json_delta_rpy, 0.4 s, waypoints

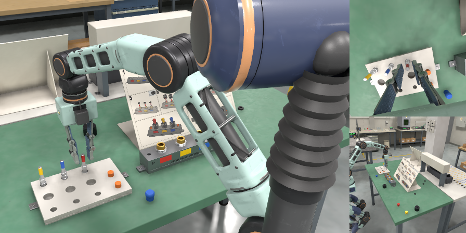R 579 194 81, 1 0 -100, -1 -100 0, 28. Base. Camera -265 410 695, 73 -46 -50, -52 -85 2

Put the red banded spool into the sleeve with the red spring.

{"arm": {"position": {"x": 0.3, "y": 0.1, "z": -1.2}, "rotation": {"roll": 0.0, "pitch": -0.1, "yaw": 0.0}, "grip": 0.00}, "base": {"forward": 0.1, "left": -0.1, "turn_left": 0.0}}
